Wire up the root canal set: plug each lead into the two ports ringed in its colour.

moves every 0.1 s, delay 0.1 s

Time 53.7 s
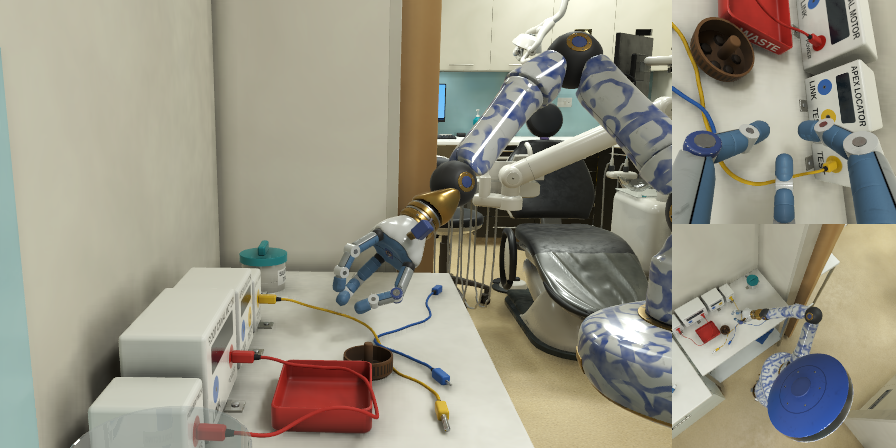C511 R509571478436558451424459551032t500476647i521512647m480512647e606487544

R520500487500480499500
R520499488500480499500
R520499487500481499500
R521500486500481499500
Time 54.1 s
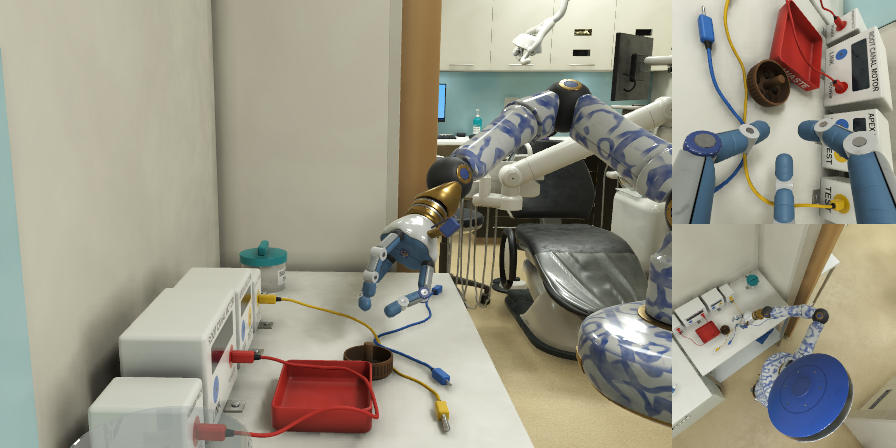C511 R518570473452559435413459527032t500476647i521512647m480512647e610508560

R521500487501481499500
R521500487501481499500
R520500486501482500500
R518499487500483500500
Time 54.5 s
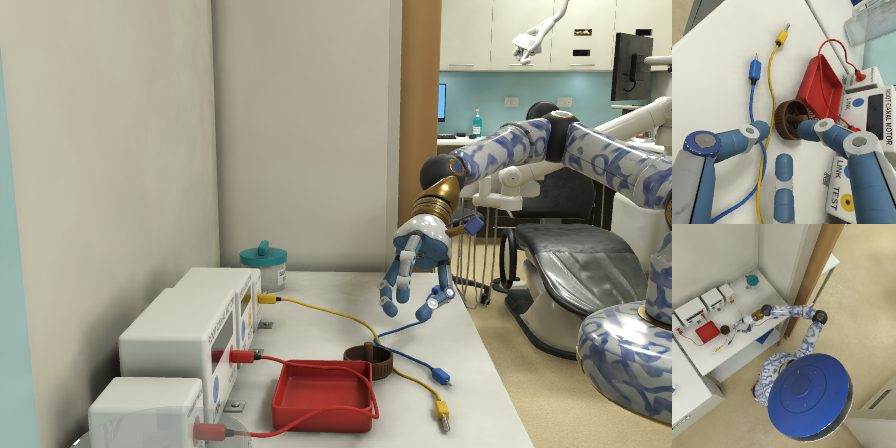C511 R528570467472561426408460501032t500476647i521512647m480512647e608521564

R516499489500485499500
R512500492501489499500
R507500495501493500500
R504500497500496500500
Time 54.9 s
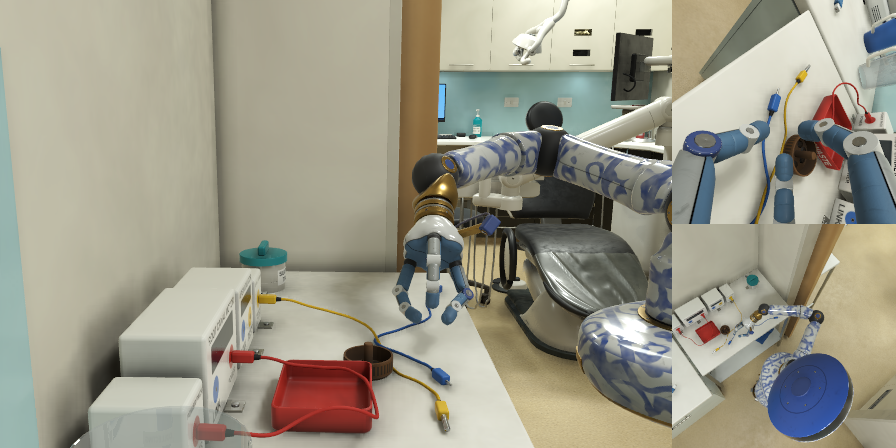C511 R535570462489562422410460481032t500476647i521512647m480512647e604526564

hold
hold
hold
R499503494502500500500
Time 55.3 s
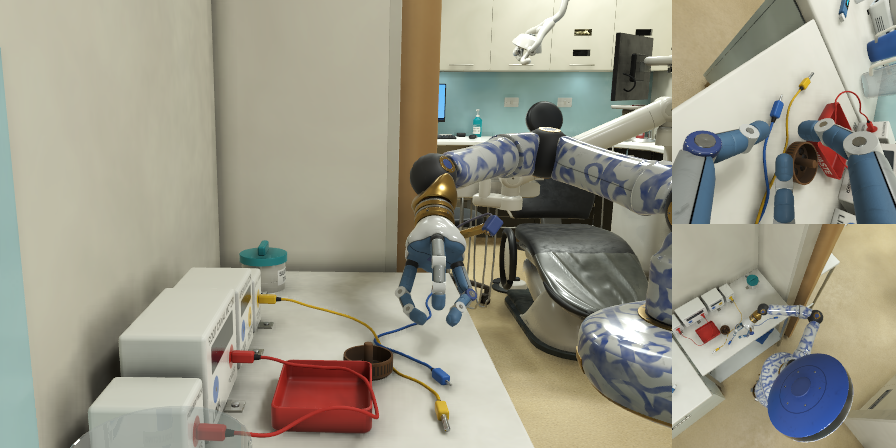C511 R536570461492562422411460478032t500476647i521512647m480512647e603527563

R498506487504500499500
R497511478506500499500
R497516472507500499500t500501500e475484480
R497517473507500499500t500505498i495497498m505497498e475487479
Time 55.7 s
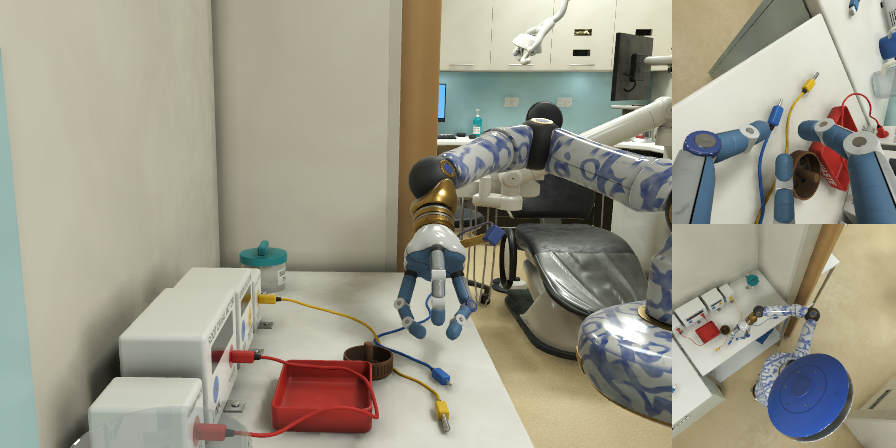C511 R535574454493567426411463475032t500476647i521512647m480512647e598523560

R497517478506500500500t500502500i498499500m501499500
R499515486t500505499i494497498m506496498
R500514492t500498501i501501501m499500501
R500510496t500498501
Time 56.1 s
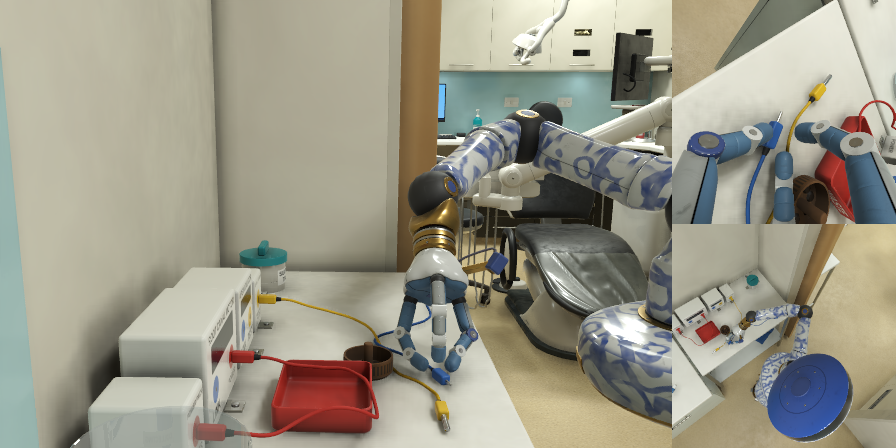C511 R534581446494572430410465472023t500480646i517510645m483510646e588519552

R500507498
R500504499t500498501
Rt500497501
R499503499t500496501
Rt500495502m497500501
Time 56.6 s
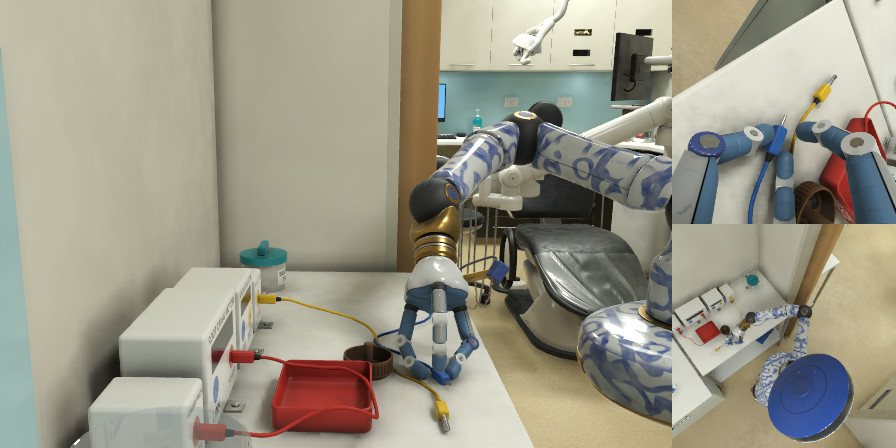C511 R535583445494571430410465472025t500481645i519511647m483511646e587519551

hold
Rt500494503m497501501
R499502499t500498502i498499500m500499501
Rt500501502i496497500m503498501
Rt500502501
Rt500503501i496497500m504497500
Rt500503501i495498500m504496500
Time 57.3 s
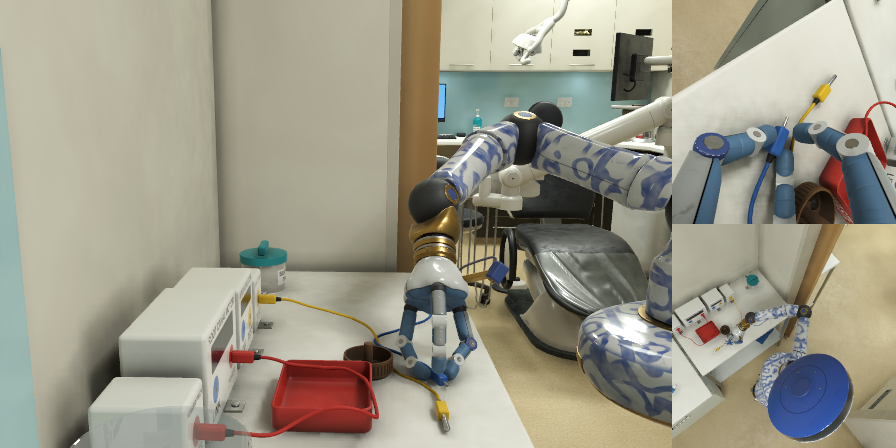C511 R534583445494571430410465472018t500484646i516509647m485510647e587519551

Rt500498501i495498500m500499500
Ri495498500
Ri495497500
Ri495497500
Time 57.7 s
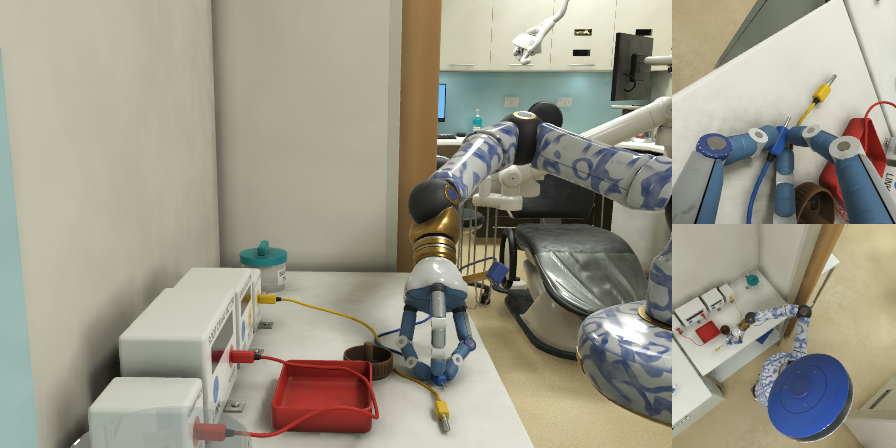C511 R534583445494571430410465472013t500485646i510506647m486509647e587519551

Ri495497500
Rt500499500i499499499m501498499
Rt500502499i495497496m506495497
R500501501t500504498i493496495m508494496
R500497501t500505498i492495495
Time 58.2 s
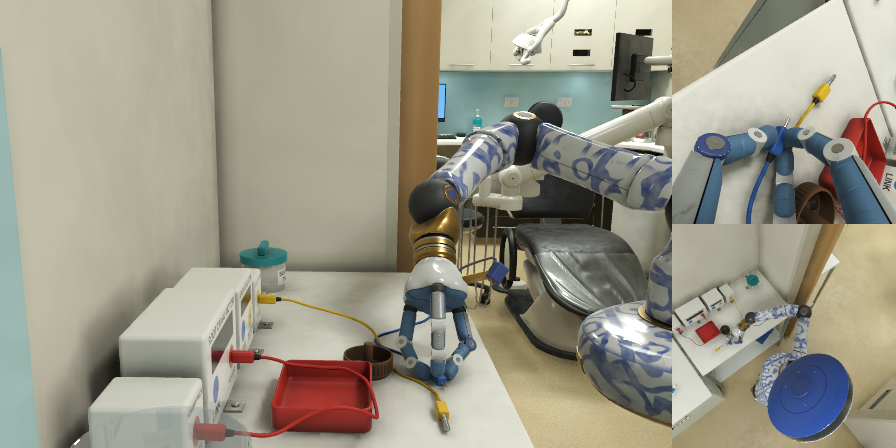C511 R534583445494571430410465473011t500485646i507504647m486509647e587519551

R501493501t500506498m508495496
R503489500t500507497
R506486500t500505498i500499500m506496497
R506488500t500505498m506495497
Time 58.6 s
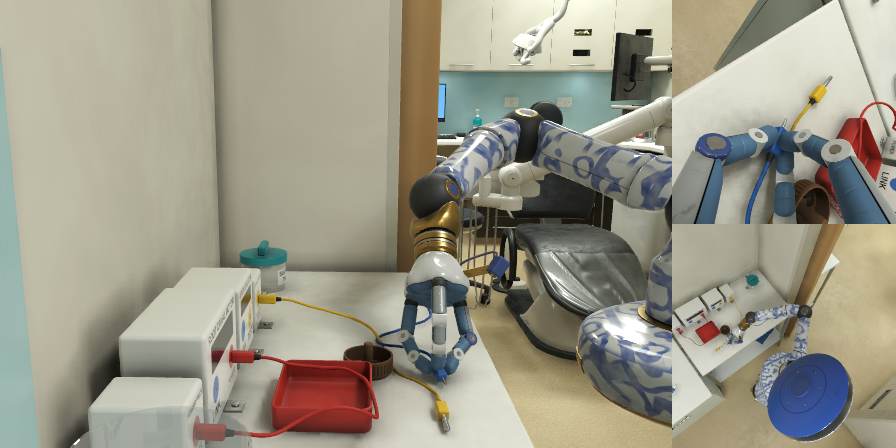C511 R535581445494572430410465472006t500485646i503502644m488508646e588518551

R505491500
R503495499
hold
Rt500506497m505494496
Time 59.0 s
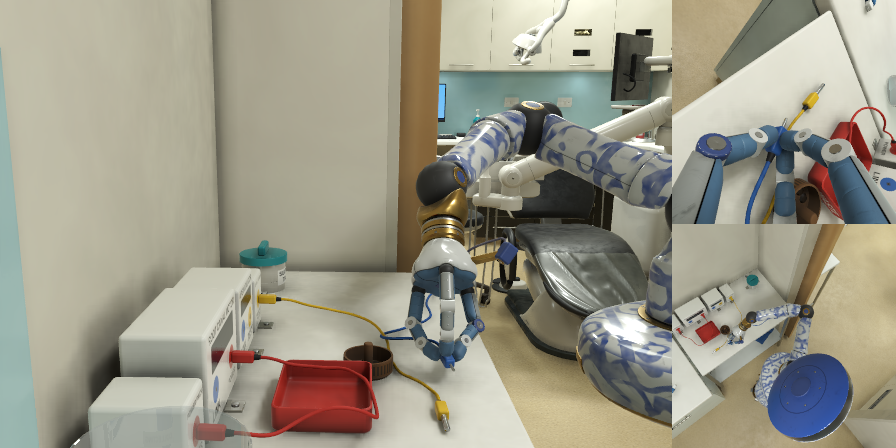C511 R537577445493572430410465472006t500485646i504502644m489508646e590515551

hold
R500499500
R498493499500502500500
R495485498499505500500
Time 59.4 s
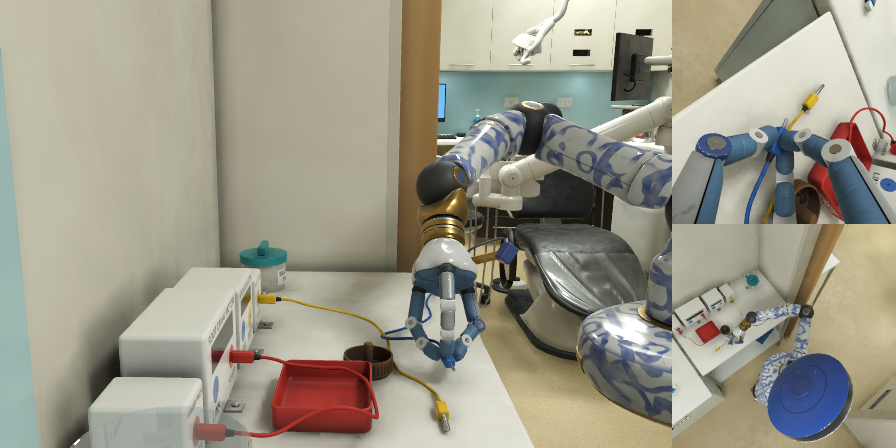C511 R537577444494571430410465472006t500485646i504502644m488508646e590515551

R492474495499509500500i500499500m505493496e506481495
R489466492498513500500
R486462490498516501500
R485462489498517501500
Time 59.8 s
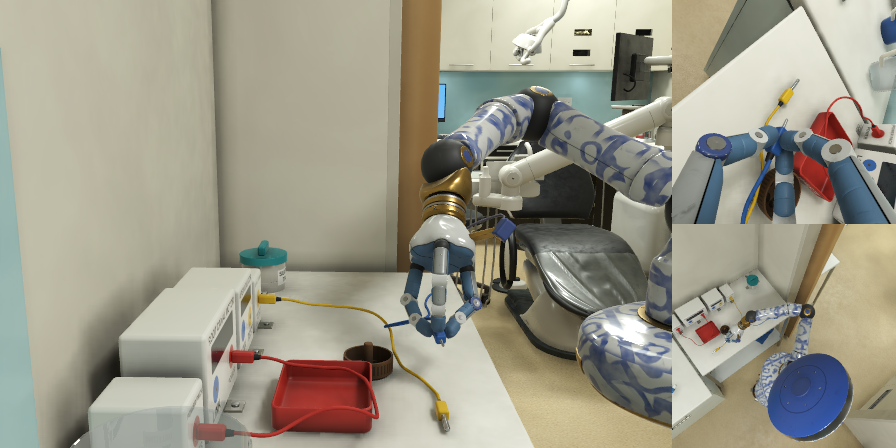C511 R533566442485570431408465485006t500485646i504502644m488507646e592506549

R484466488497518501500
R483471488497519501500t500508496i499498500m507492496
R483475488497519502500t500509496i499498499m508491495
R483479488497519502500t500508496m507492496
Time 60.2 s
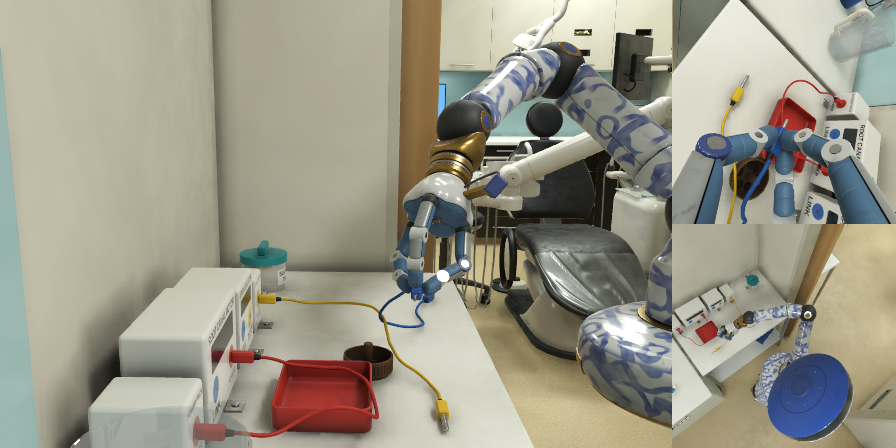C511 R525551438465568435407464512006t500485646i504502645m488507646e598487538

R483483488498519502500t500509496m508491495
R483487488498519502500t500509495m508491494
R483491488498519502500i498498499
R483494488498518502500
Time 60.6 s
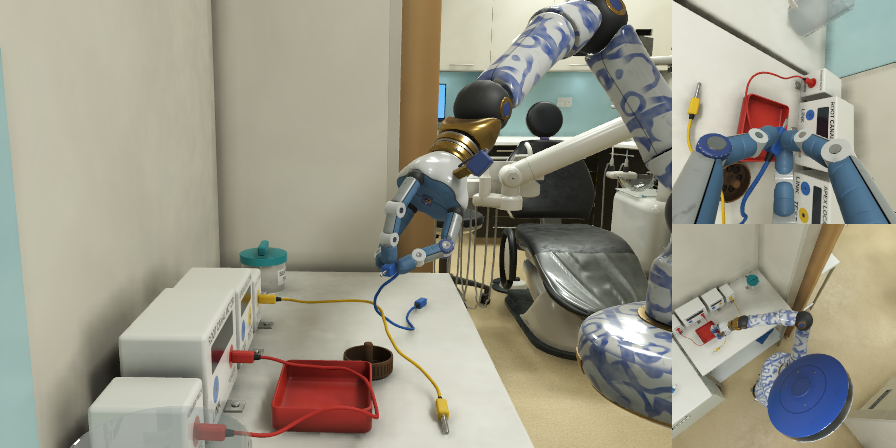C511 R517544433447565446415463538006t500485646i504502644m488507646e606470517

R486495491499515503500
R490497494500511502500
R493499496500509501500
R493501496500509501500
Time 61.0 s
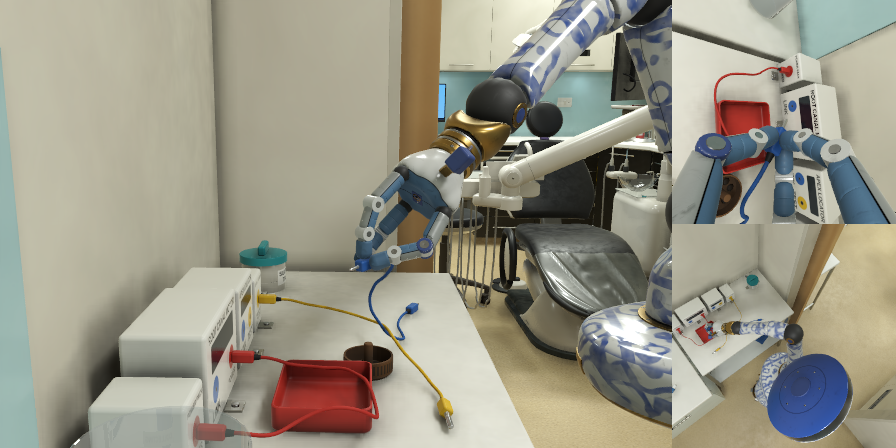C511 R511542429435563457427462556006t500486645i503502644m488507646e611462493

R493501495500509501500
R493501495500508501500
R492503497500508501500
R492504497500508501500
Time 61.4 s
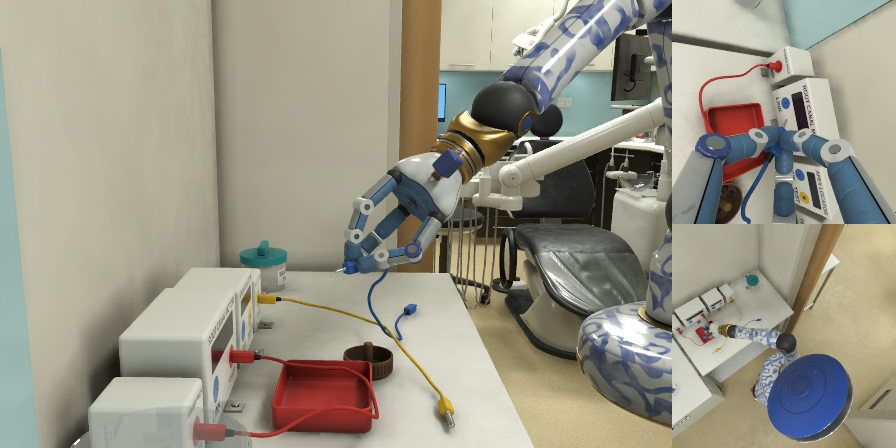C511 R507543427429561465435462565006t500486645i503502644m488507646e614462479

R492503495500508501500
R490507494500511502500
R485513491500516502500t500506497i501500500m505493496
R482516486500519503500t500507497i500499500m506492496
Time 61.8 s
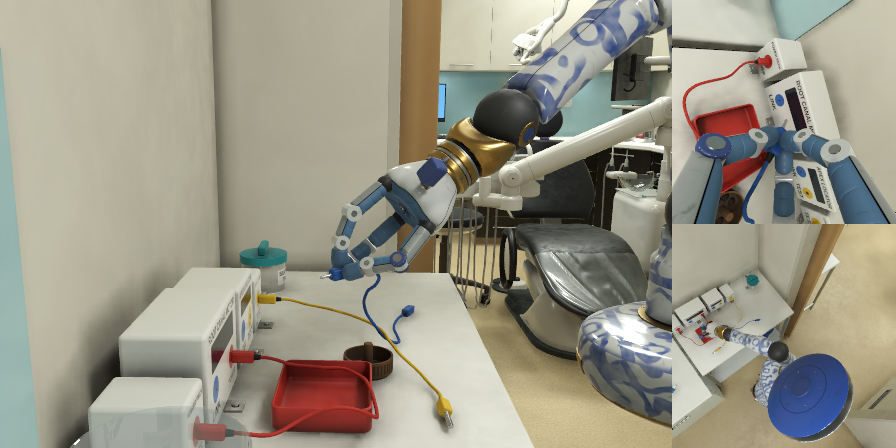C511 R504545425424560474445462574006t500486645i503502644m488507646e616464464

R482520487500519503500t500508496m507491495
R482525487500519504500t500509495i498498499m508491494
R482531487501519503500
R482536486501518503500i499498499
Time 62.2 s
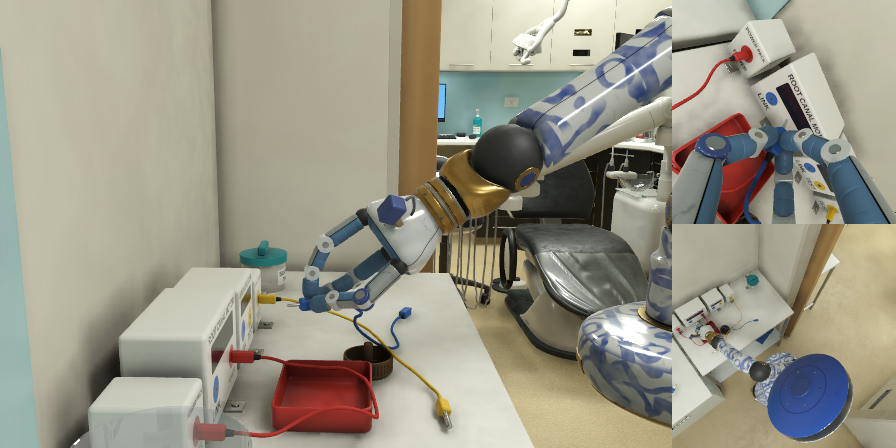C511 R495553420418557496469461586006t500485645i504502645m488507646e618480435

R482541488501518503500t500509496
R483539492501515502500
R484533495501510501500
R487523498500506501500t500508497i500499500m507492496
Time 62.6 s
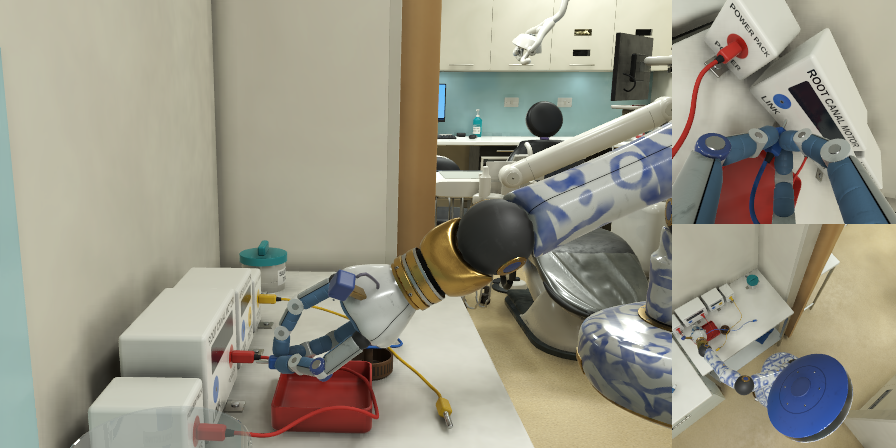C511 R487568415417554518493459591006t500485645i503501644m488507645e615507416

R491512500500503501500t500506498i501500501m505493497
R495504501t500506497
R498501501t500507497
hold
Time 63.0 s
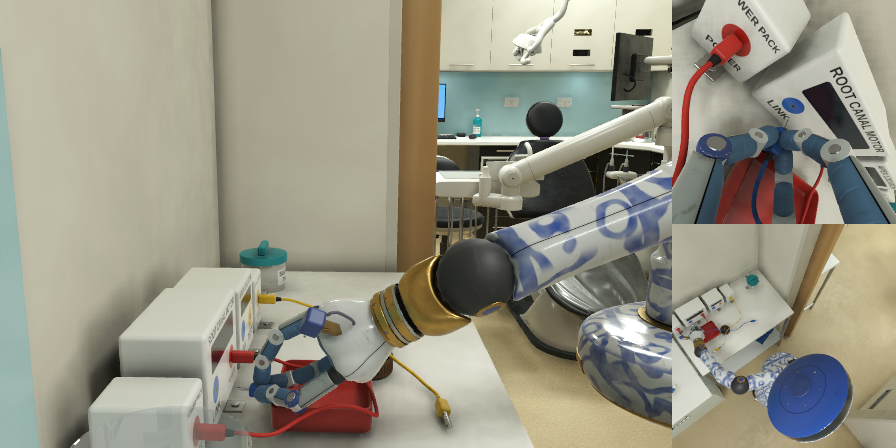C511 R483574415418553523499459591006t500485646i504502645m488507646e611516414

hold
R498500501500499499500
R494500502500498498500
R491500503500498496500
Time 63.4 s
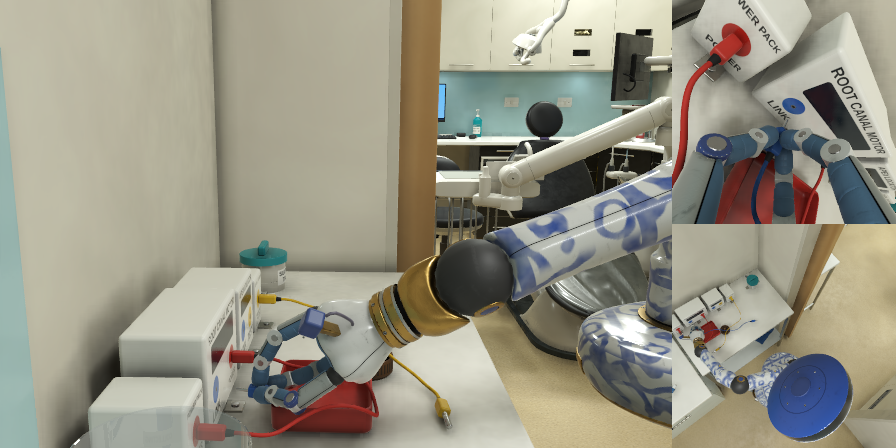C511 R483575415418553522498459591007t500485646i504502645m488507646e610515414

R489499503500497496500
R489498502499498497500
R490499501
R492500501
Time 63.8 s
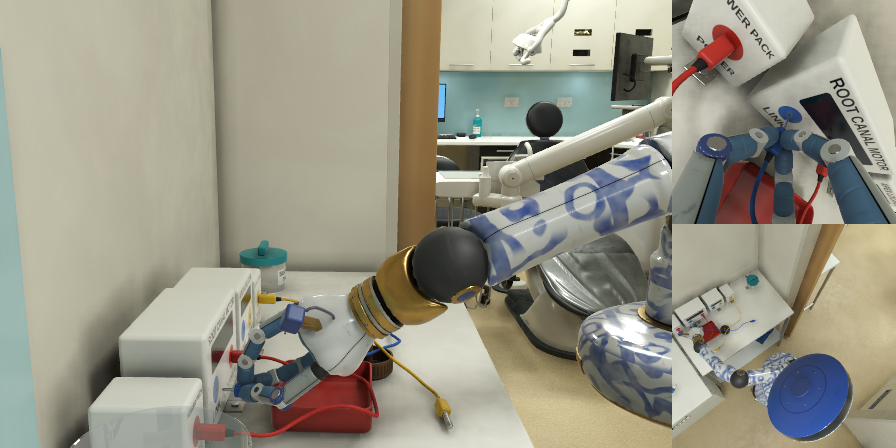C511 R478575416420557519493459591007t500485646i504502645m488507646e604512418

R495500500500499500500
R497500500
Rt500507496i499499499m507492495
Rt500508496i498499499m508492495
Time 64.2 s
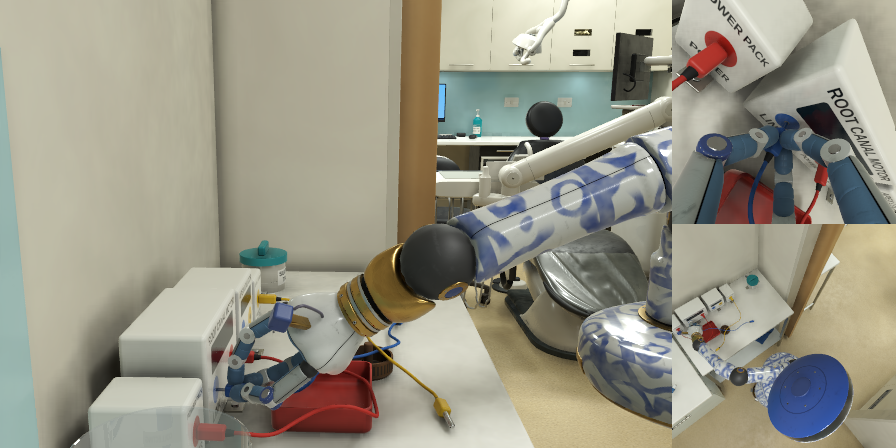C511 R476575416421558519492460591007t500486646i504502645m487507646e602512419

Rt500509495i497498498m509491494
R499500501500500501500t500510495i495497497m511490493
R498500501500500503500t500516491i488493492m518486487
R497501500500500505500i487493491m519486486
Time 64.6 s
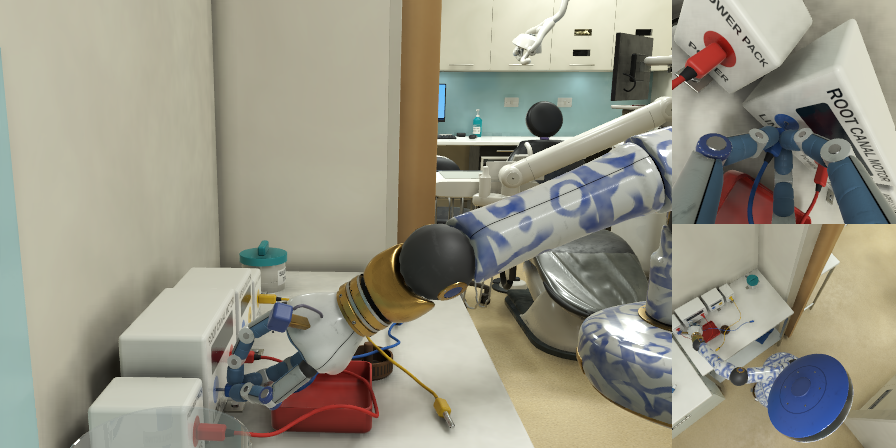C511 R476575416420557518492460591006t500486645i504502645m488507646e602513419

R495502500500500505500t499516491i488493492
R494503501500500505500i489493492m518485487
R493503501500501504500
R492502501
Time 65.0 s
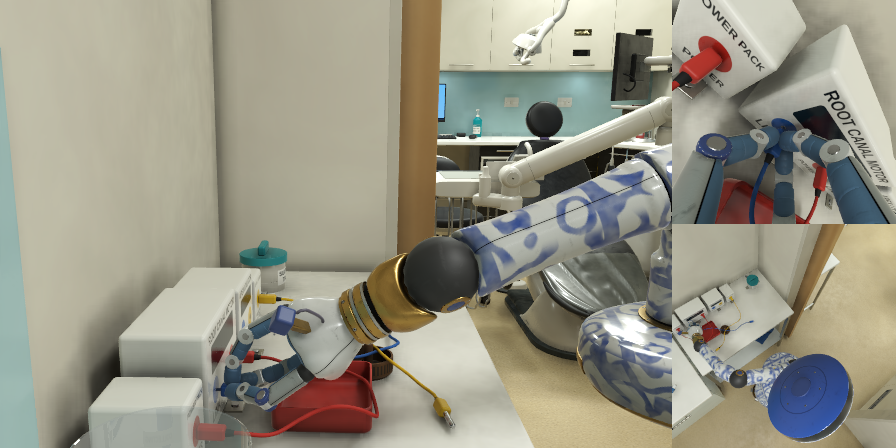C511 R475575416416552518495459591004t500486645i503501644m488507645e603517417

R490503501
R490503502t499516491i491493494
R493503501
Rt500510495i488493491m515491491
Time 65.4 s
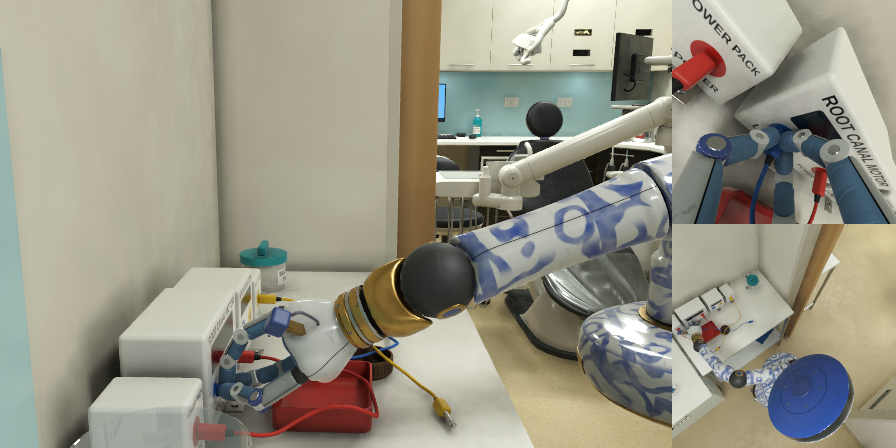C511 R473575416416550519496459591004t500487645i502501644m488507645e602519416

R497502501t500503498i496498497m505497497
R500501501t500499500i501500500m499500500
R501500501t500499500i501501500
R502499501t500498500i502501500m498500500
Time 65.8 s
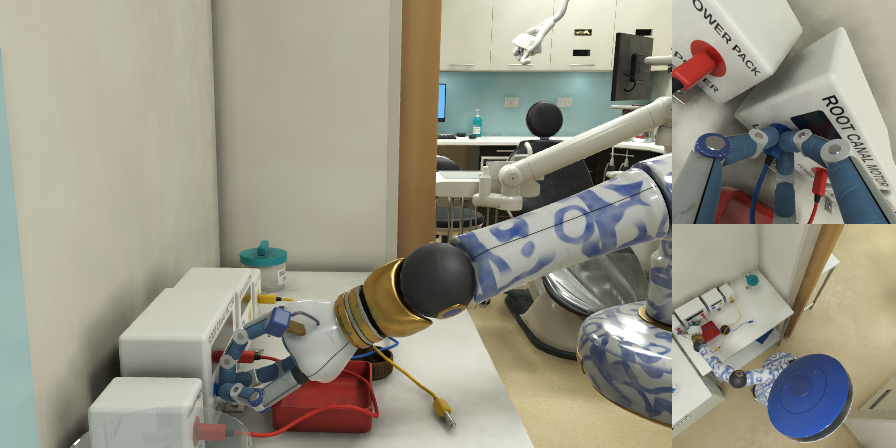C511 R473575416416550519496459591006t500486645i503501644m488508645e603518416

R505499501t500498500i502501500m498500500
R509500501t500497500i504502500m496501500
R512501500m498501500
R512502501
